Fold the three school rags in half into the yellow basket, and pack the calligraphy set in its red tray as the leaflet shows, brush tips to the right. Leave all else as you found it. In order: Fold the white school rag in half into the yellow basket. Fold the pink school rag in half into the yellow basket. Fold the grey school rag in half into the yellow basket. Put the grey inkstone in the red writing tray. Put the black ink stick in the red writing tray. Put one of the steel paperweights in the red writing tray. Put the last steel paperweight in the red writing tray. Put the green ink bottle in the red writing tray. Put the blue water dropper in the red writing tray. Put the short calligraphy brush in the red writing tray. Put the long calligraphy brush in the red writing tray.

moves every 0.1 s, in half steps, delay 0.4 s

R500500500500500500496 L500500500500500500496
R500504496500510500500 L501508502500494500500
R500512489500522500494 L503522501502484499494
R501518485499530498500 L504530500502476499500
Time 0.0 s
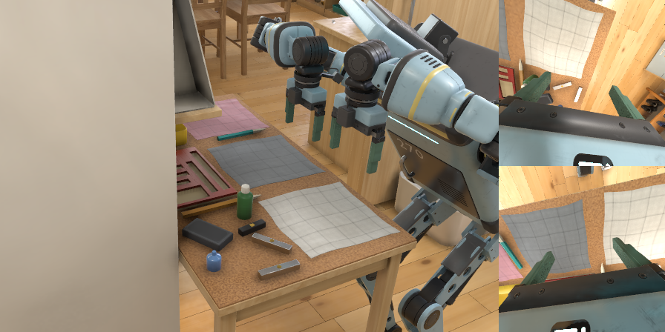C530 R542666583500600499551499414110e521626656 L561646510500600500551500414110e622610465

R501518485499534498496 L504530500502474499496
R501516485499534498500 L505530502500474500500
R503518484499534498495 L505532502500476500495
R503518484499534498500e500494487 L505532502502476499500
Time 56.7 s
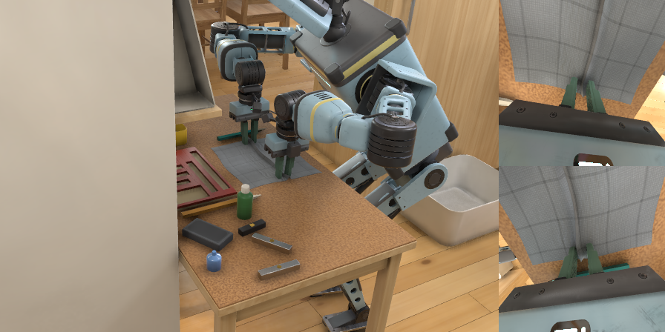C530 R508700628503600494411500455019e486645706 L531700581496600507589500546018e583639518

R501506502499500498494 L503506501501500497493
hold
hold
hold
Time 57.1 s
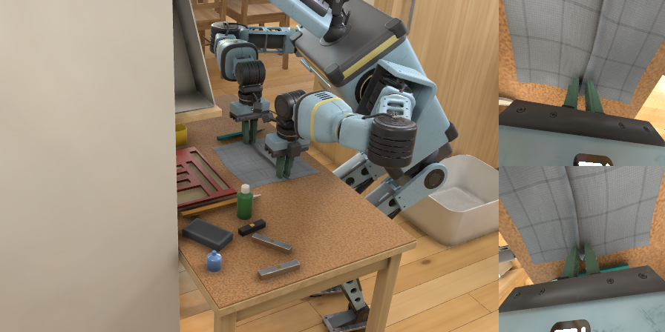C530 R508700628503600493411500454004e486645706 L532700581497600507589500546004e583639518

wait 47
R500500500 L497498499
R500492500 L497490499
R500482500500500500495 L497482499500500500495
R501474502 L500474500
R498466501501498502500 L500466500500498504500
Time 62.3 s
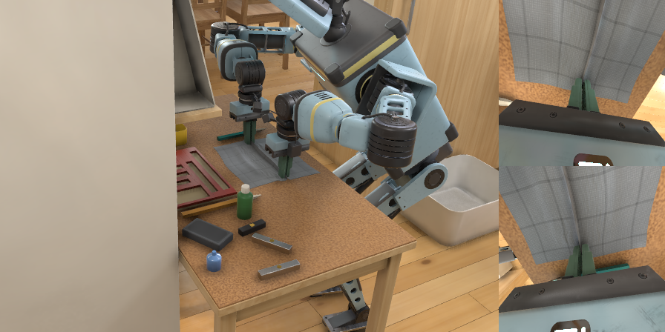C530 R508700628504600493411500454004e486645706 L532700581497600507589499546003e583639518

R497460499500496506500 L497460499500496506500
R497450499498496507500 L497452499500496504500
R498442501498496507500 L497442499500496504500
R496436501498496507500 L496436500498496507500
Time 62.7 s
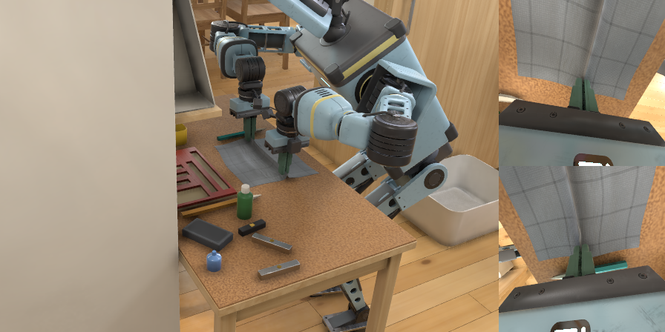C530 R508696628504600493411500454003e486642706 L531696581497600507589500546002e584637518

R496434500500496506500e506452500 L496434500498496507500e501490502
R495434498500496506500 L496434500500496504500e494494502
R495436498498494507500 L495438498500496504500
R494444500498494507500 L495444498500496504500
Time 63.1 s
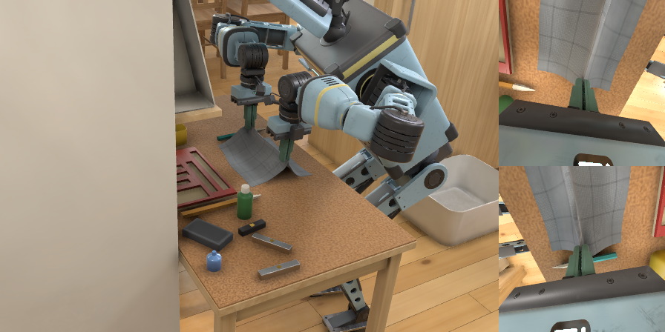C530 R508684628499600492413495451003e487635706 L531684581492599507587504549002e585634518

R494452500498496505500 L496450500498494507500
R496464500498496505500 L496464500498494507500
R494476500498496507500 L494476500500496504500
R488488507501496508500 L489488504500496504500e486502503
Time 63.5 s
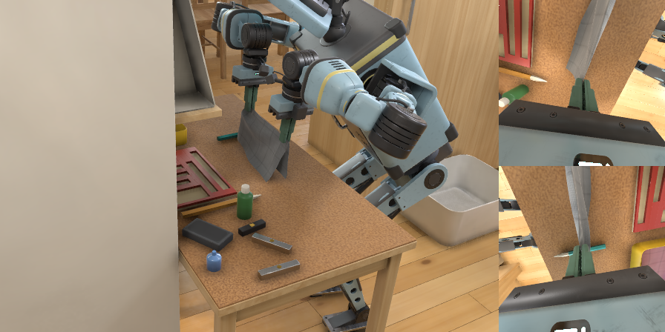C530 R507670627494599491415490448003e489626706 L530670581487599506585508552002e585631519

R482496515502496506500 L481496513498496505500e472502506
R472498528500496506500 L472500528498496505500
R462498542500498506500 L464498541498496505500
R452500554500498506500 L456498553500496504500
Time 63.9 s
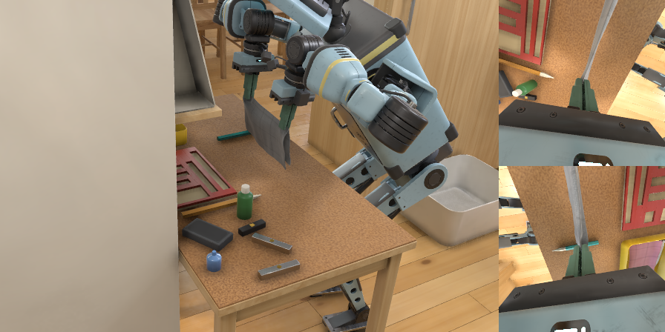C530 R506663628490599489417485445003e490622707 L529662581483598505583512555002e584630519

R446500563502496506500 L450500561500498504500
R440498569502496506500 L442500568498498507500
R434498576503498507500 L438498574498496507500e420470555
R431500579503498507500 L434498580500496504500e420468566
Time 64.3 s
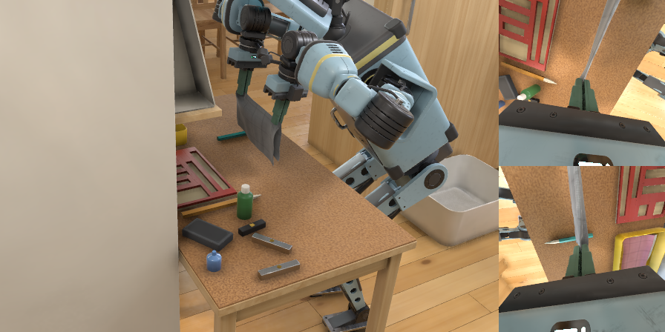C530 R499662635485598489419482444003e489624716 L522662588479598503581516557002e572627524

R429500580500498506500 L432498581500496504500
R427500580500498506500e514512578 L429498580498496507500
R429498578503496507500 L431500577498496507500
R431496573503496507500 L434500574498496505500
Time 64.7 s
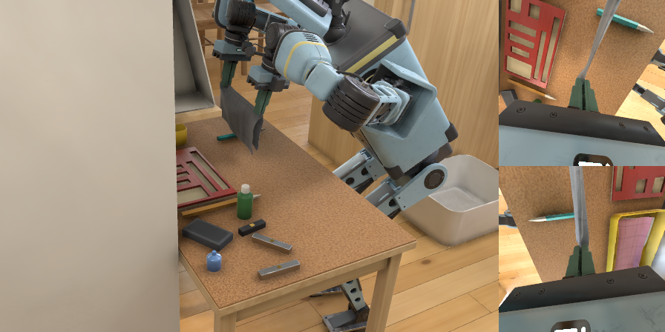C530 R483662652481598490422479441003e489627732 L507662606475597502579519559002e554621536

R433498568501498508500 L436498569500496504500
R439500559501498508500 L439498561500498506500
R443500549502498506500 L444500551498498507500e470492558
R451500535502498506500 L452500537498496505500
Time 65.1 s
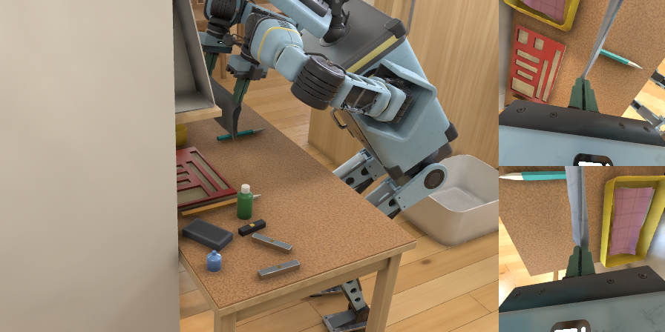C530 R470662668477597490424476439003e492630748 L494662621472596500576522561002e539618552

R460500524501498508500 L458498524498496505500
R466500513502498510500 L464500513498498507500
R468500506502500510500 L468500506496500508500
R470502500502502512500 L469502503496500508500
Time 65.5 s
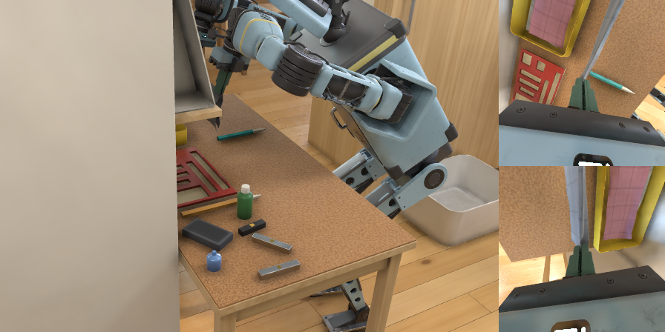C530 R456661680473596491426473438003e494632755 L482662634469595498574525562002e531617566

R470502500502504512500 L468504501496500508500
R470504499504504511500 L470504499496500508500
R468506495503502509500 L470504494496500508500
R469506492502502510500 L469506490496500508500
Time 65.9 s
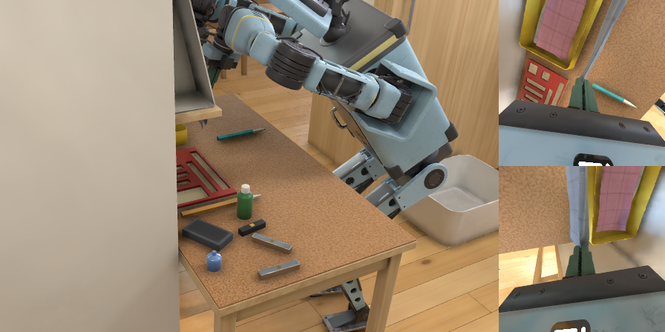C530 R449662682466594491429469437003e494633755 L474661637465593496572530562002e529617571

R469508490500502513500 L468508488496500508500
R467512487500502511500e496498489 L465512485495500508500
R463518482495502510500 L463518482495500510500
R457522477493500511500 L460524479495500510500
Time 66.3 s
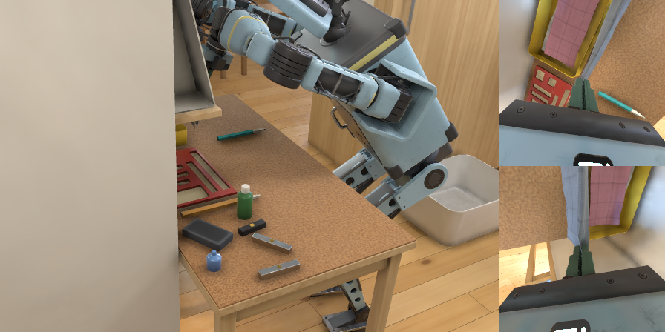C530 R442663682459591495430465438003e493633753 L467663636460591494570535562002e528618572

R457528476495500510500 L457528476493500511500
R455532476495500510500 L455532476493500511500
R454534474493500511500 L455534476495500510500
R457534476493500511500 L457532476495500510500e496514500
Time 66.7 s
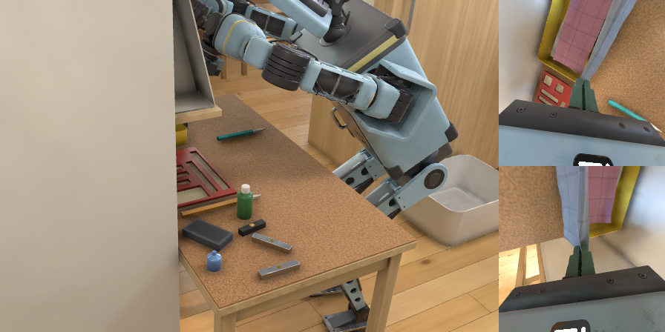C530 R434666678452587494432458440003e491635750 L459666633454588491568542560002e527621572

R463528480495500510500 L462530478495500510500
R478516487496500508500 L478518487
R492506496 L492506496499500503500
L500498500
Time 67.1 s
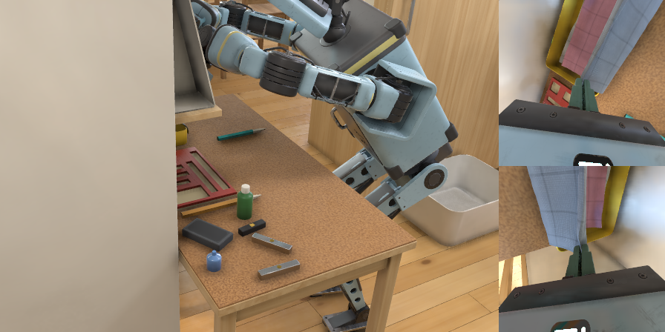C530 R424673673445583490435451442003e489639745 L449673627447584487564550558002e525625573

hold
hold
hold
hold
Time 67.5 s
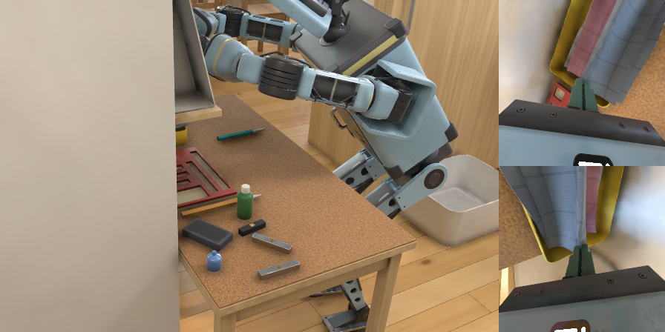C530 R420676671442581489437447443003e488641744 L445676625444581486562553557002e525626573

hold
R486510492 L486510492
R471522485 L471522485
R465528481 L465528481
R468526482 L468524482
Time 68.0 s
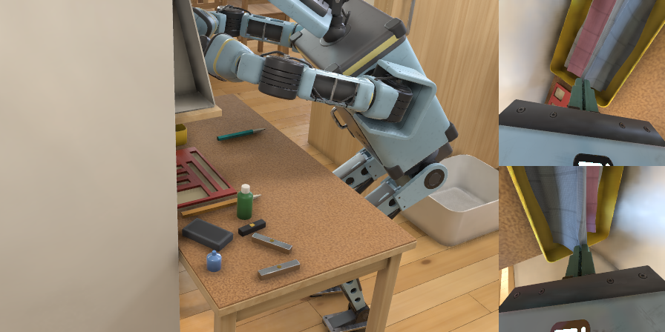C530 R420676671442581489437447443003e488641744 L445676625444581486562553557002e525626573

R473522484 L474522486
R476522488 L476524488
R479524489 L479522489
R481524488 L481522488
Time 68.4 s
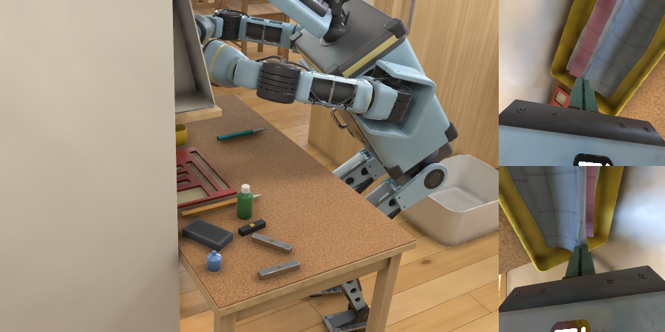C530 R414681667442581489437447443003e487644738 L439681621444582485562553557002e523630574

R481520490 L481522490
R484520491 L484520491
R486520492 L486520492
R487518494 L487518494
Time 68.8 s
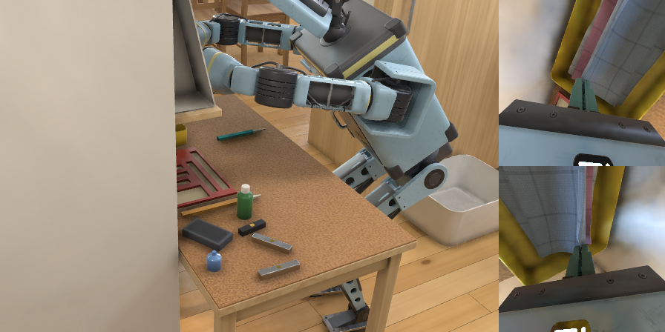C530 R409686665442581489437447443003e486646733 L434686619444582486562553557002e522634575

R492510496 L492512496
R497504499
hold
hold
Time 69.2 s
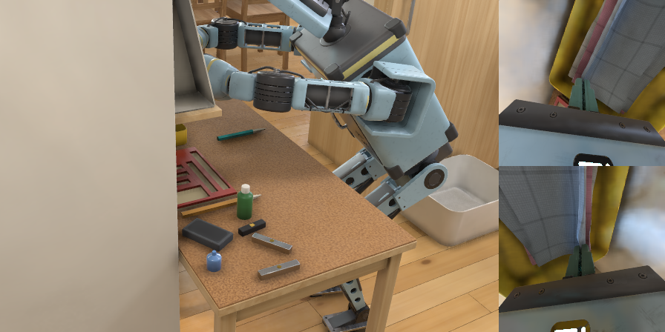C530 R406690663442581489437447443003e485648729 L430690617444582486562553557002e521637576

R495500498500500500510 L495500498500500500510
R492500495500500500517 L492500495500500500518
R492500495 L492500495
R495498498500500500510 L495498498500500500510
R497498499
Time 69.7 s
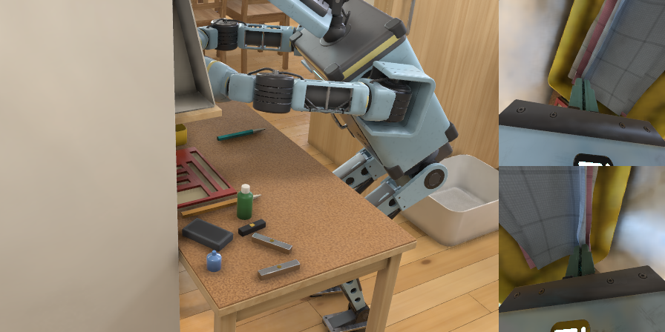C530 R405691663442581489437447443004e485649728 L430691617444581485562553557002e521638577

R500498500 L498496501
R503492501 L500492500
R506484504 L505484502
R511476507 L513476506
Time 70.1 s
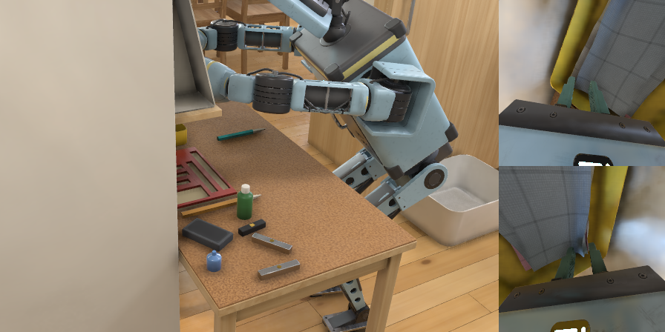C530 R404691662442581489437447443030e485649727 L429691616444582486562553557030e521638577

R518472508499498498500 L518472508
R530470512498496494500 L530470512503500497500
R542468514497496491500 L542468516507502495500
R556464520495494487500 L558464519509502495500
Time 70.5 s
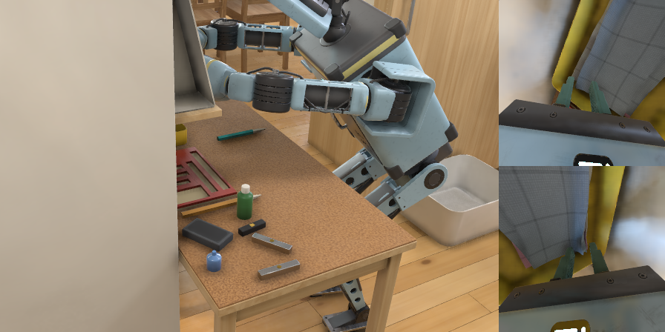C530 R404689662442581489437447443030e485647729 L429688616444581486562553557030e521636577

R566464522495494487500 L565464521506502493500
R544478516 L545478513
R515494505
L500504500
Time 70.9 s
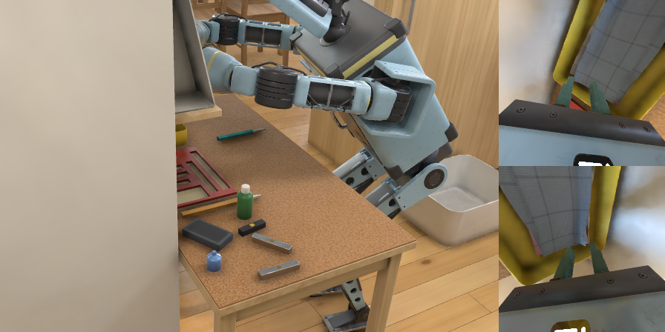C530 R412681665446583486437449442030e486644737 L437681619445583489564550559030e524631571

L498502501502500499500
hold
R497500499502500499493
R479506491
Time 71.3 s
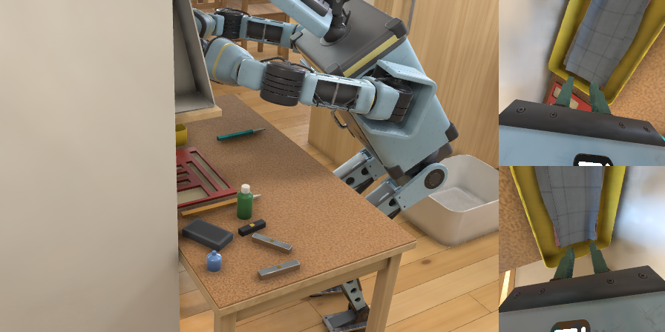C530 R420678668450585483435451442030e488643741 L445677622447584491565547559030e526629569

R461512482501500502491
R456518480501502504500
R459518481502502506494
R463518482
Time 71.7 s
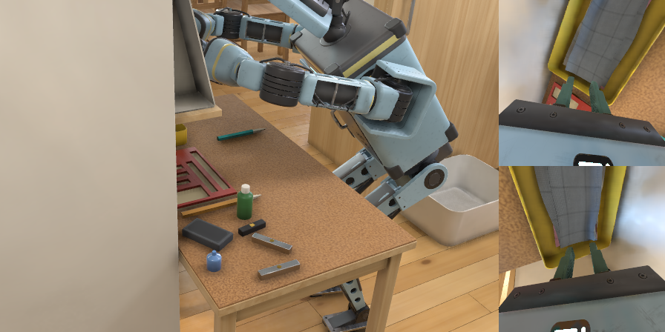C530 R419678667451585484435452441023e487643739 L445677622447585491565547559030e526629569

R468520484501502504492
R474520488501502504500
R479522491501502504500
R485526493501502502500
